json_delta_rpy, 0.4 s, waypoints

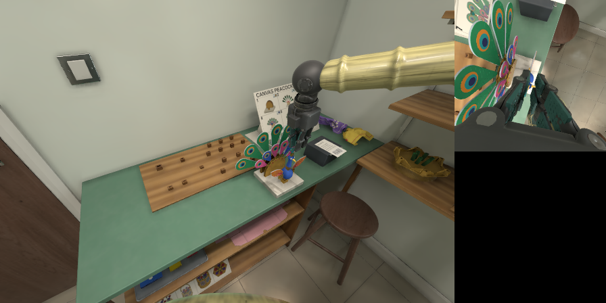R 655 -251 215, 10 -14 -98, -86 -51 -2, 13. Base. Head 0 39. Camera 136 -1 596, 78 0 -63, 0 -100 0

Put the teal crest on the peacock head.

{"arm": {"position": {"x": -12.9, "y": 11.8, "z": 44.7}, "grip": 0.46}, "base": {"forward": 0.0, "left": 0.1, "turn_left": 0.0}}
